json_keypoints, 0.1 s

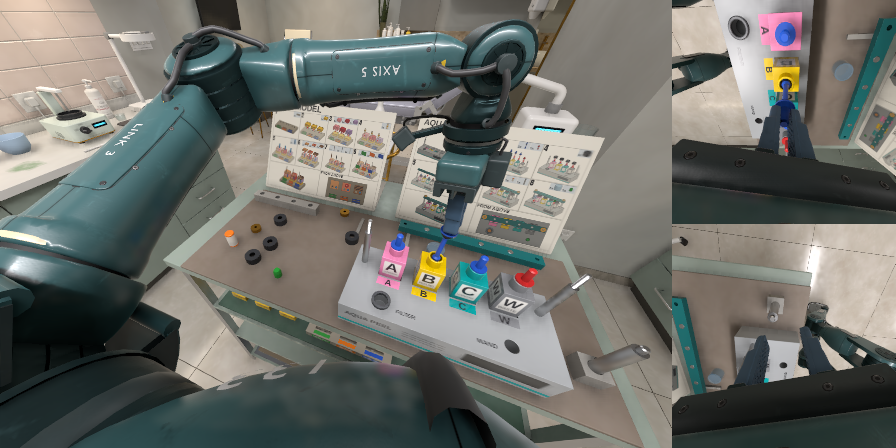R 349 -353 225, 0 0 -100, -94 -33 0, 39. L 417 -51 237, -5 -17 -99, 96 -27 0, 11. Base. Camera 107 30 478, 68 26 -68, 36 -93 0
{"right": {"points": [349.3, -352.9, 344.8, 377.1, -343.1, 224.8, 321.4, -362.7, 224.8]}, "left": {"points": [422.5, -31.0, 355.4, 431.7, -54.9, 237.1, 402.2, -46.7, 237.1]}, "base": [0.0, 0.0, 0.000]}

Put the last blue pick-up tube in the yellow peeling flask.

{"right": {"points": [349.4, -352.8, 344.8, 377.2, -343.1, 224.8, 321.5, -362.7, 224.8]}, "left": {"points": [422.5, -30.9, 326.3, 429.8, -54.3, 208.1, 404.1, -47.2, 208.1]}, "base": [0.0, -0.2, 0.000]}
